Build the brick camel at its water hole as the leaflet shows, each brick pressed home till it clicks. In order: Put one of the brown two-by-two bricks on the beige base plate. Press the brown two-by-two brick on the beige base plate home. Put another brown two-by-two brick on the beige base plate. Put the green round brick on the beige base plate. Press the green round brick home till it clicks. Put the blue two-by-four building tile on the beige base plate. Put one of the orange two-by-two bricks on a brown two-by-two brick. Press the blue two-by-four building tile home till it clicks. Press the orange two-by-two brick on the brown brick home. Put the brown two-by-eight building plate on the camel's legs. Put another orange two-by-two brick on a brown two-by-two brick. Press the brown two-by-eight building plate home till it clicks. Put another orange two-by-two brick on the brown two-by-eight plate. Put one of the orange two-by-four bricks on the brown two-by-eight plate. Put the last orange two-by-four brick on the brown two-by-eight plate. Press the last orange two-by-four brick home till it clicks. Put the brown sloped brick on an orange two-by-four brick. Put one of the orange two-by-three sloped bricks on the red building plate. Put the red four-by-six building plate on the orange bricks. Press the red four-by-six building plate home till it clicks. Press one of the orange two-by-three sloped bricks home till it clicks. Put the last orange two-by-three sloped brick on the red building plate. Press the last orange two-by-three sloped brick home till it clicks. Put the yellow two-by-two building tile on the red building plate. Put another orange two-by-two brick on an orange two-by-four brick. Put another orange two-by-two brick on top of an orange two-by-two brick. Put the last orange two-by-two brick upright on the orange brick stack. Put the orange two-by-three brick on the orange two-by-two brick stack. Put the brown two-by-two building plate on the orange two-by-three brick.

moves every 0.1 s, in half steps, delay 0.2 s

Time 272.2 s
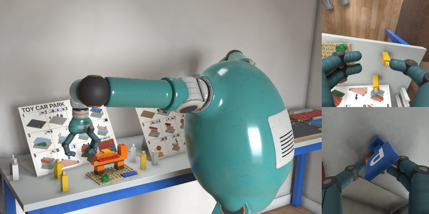C514 R557672802499600493598500483033t500475646i512524647m488526647e594568760 L433640607500600500421500439043t500531630i512471631m488471631e456564539

Rt500503500i500498500m500495500
Rm500499499
Rt500505498i500496498m500497499
Rt500508497i500494498m500496498
hold
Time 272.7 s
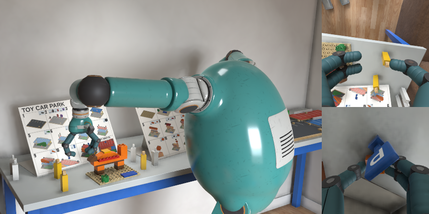C514 R557672802499600493598500483029t500477646i512522647m488523647e594568760 L433640607500600500421500439043t500531630i512471631m488471631e456564539

Rm500495499
Rt500506498
hold
hold
hold
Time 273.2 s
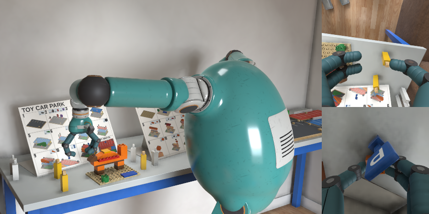C514 R557672802499600493598500483027t500478645i512522647m488523647e594568760 L433640607500600500421500439043t500531630i512471631m488471631e456564539

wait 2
Lt500501502i500498502m500498502
Lt500509509i500488510m500488510
Lt500525516i500472516m500472516
Lt500533514i500466514m500466514
Lt500530508i500472507m500472507
Lt500519501
Lt500512499i500490499m500490499
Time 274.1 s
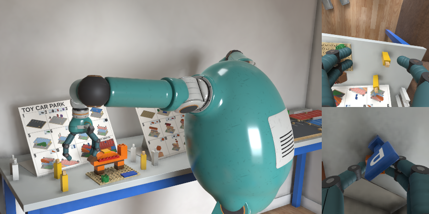C514 R557672802499600493598500483027t500478645i512522647m488523647e594568760 L433640607500600500421500439111t500564647i512436648m488436648e456564539

hold
Lt500503499
R500494500 Lt500491500i500509500m500509500
R498482499 Lt500488500i500512500m500512500
R500468497 L502496501501502498500t500489499i500511499m500511499
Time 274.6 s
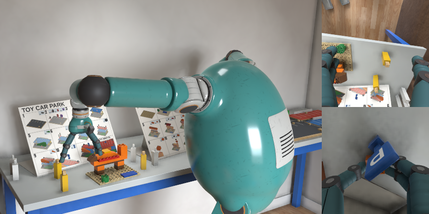C514 R557672802499600493598500483027t500478645i512522647m488523647e595567760 L433640607500600500421500439126t500573646i512428647m488428647e456564539

R500454494 L502490504505506497500t500492499i500510499m500510499
R500434494 L502480504511512494500t500493500i500511500m500511500
R500414497e529450488 L505472507516520490500t500494500i500512500m500512500
R500400506e526452488 L506470508520524489500t500494500i500513500m500512500
R501396514e523460488 L505470510522526487500t500493500i500512500m500512500
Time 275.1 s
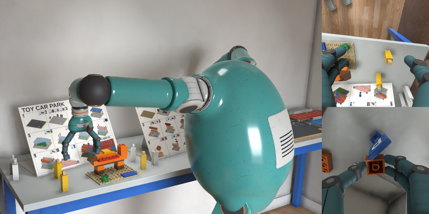C514 R557659801499600493598500482027t500478645i512522647m488523647e601558758 L433637608504600505417506445097t500559646i512445647m488445647e458562537

R504400517 L505472510523526488500t500493500i500512500m500512500
R503396515 L506472511525524490500t500492500i500505500m500505500
R502396510 L508476509526524491500t500491500i500505500m500505500
R500394506 L508476512526526491500t500491500m500503500
R498394499500498500500 L505478512528524492500t500491500
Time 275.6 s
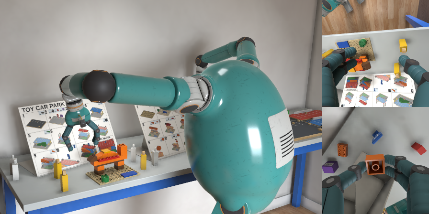C514 R557627805498600493598500482027t500478645i512522647m488523647e607549755 L436628612519594527408526472070t500547646i512460646m488460647e461559533

R495394496500496500500e505470488 L507480514529524494500t500499500i500504500m500504500
R489400485500490500500 L508480512528524495500t500498500i500501500m500501500
R478408465501480498500 L508482512528522495500t500498499i500502500m500502500
R465430446500474497500 L508484512530522496500t500493499i500504500m500504500
R451452428498470499500 L508484512531522498500t500498500i500499500m500499500
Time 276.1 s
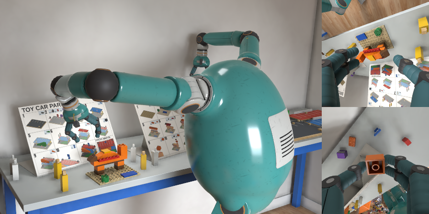C514 R556601802498600494599501488027t500478645i512522647m488523647e609542752 L437623616531585543406535499060t500541646i512464647m488464647e463558531

R443474416499468502500 L508484512531520498500
R443488413499466502500e491484495 L508486515531520501500m500498500
R444496415495466503500 L508486515531518501500i500499500
R447496417492466506500 L508488515533518499500
R450496423491466508500 L508488515534516500500
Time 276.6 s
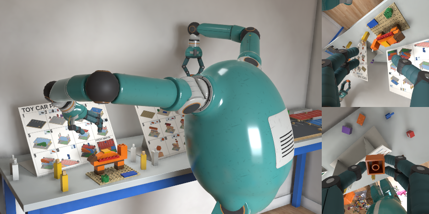C514 R542592781501600493598501518027t500478645i512522647m488523647e607538751 L440618620542569559409532527058t500538646i512463647m488463647e463560531

R452498427489466509500 L511490515533516502500
R454498428488466511500 L511490515534514503500e495510503
R455498430490466512500 L510490516534512503500e495510503
R454496431490468515500 L508490518534512503500
R457500431488468514500 L511494518534512503500
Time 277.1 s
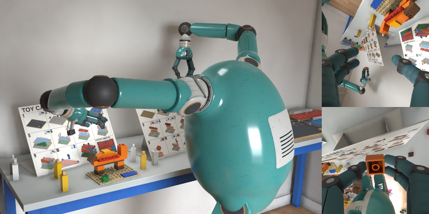C514 R528591760496599484587511548027t500478645i512522647m488523647e603536751 L443614624551548571414519548058t500538646i512463647m488463647e462563531

R457496434490468515500e480492499 L510490516536510504500
R458498435491468516500e479490497 L511492518536508504500
R460498436493468518500 L511492518537506506500
R460500436493470518500 L511494518537506506500
R458498435491470519500 L510492519536504504500
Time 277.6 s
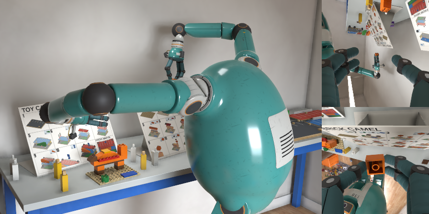C514 R515590739488595473562528573027t500478645i512522647m488523647e596535751 L446611630557523579420494559058t500538646i512463647m488463647e460570532

R458498435491470519500 L511494520536504504500
R458498435491470519500 L513494519537502506500
R458498435492470522500 L511494518537500506500
R458498435493472523500e473498498 L513492519536500504500
R458498435495474524500 L511492520536498504500
